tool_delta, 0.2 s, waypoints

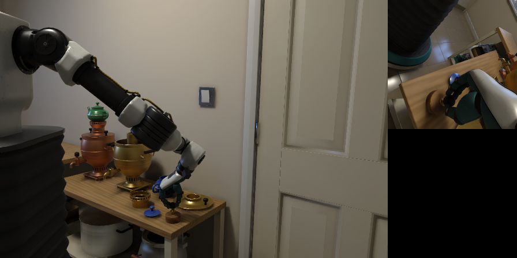R -74 456 1091, 13 97 18, -99 11 12, 16, tips 16 31 124, 24 62 125, 6 62 125, -10 40 61, -21 40 55. Base. Camera 525, 0 15 99, 100 -2 0

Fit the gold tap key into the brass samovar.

R487511479500500499485t501515496i498491497m500492497r500501497l500500499 B500500500
